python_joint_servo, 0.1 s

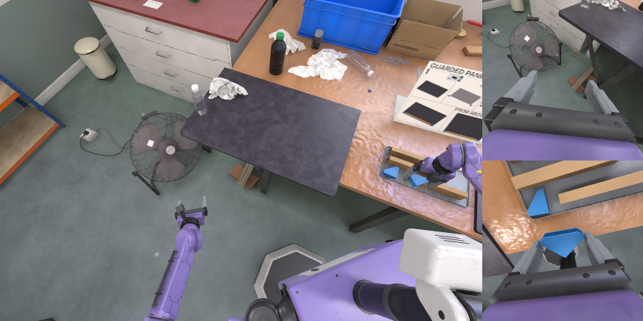R joints 86 122 99 126 56 115 14, 275 -516 959, 0 -1 -100, -74 -67 1, 81. L joints 80 98 80 126 27 28 46, 518 377 905, 82 -13 -56, -16 -99 0, 94. Torso joints 715. Base. Camera 192 238 1823, 43 -12 -90, -33 -94 -4
right.servo_j([1.509, 2.135, 1.726, 2.197, 0.984, 2.007, 0.240])
right.gripper.move(0.081)
left.servo_j([1.388, 1.711, 1.391, 2.201, 0.474, 0.495, 0.801])
left.gripper.move(0.094)
torso.move(0.715)
base.move(0.000, 0.000, 0.000)

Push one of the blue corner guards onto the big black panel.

right.servo_j([1.521, 2.052, 1.714, 2.368, 1.004, 1.992, 0.284])
right.gripper.move(0.071)
left.servo_j([1.387, 1.707, 1.385, 2.198, 0.464, 0.491, 0.811])
torso.move(0.717)
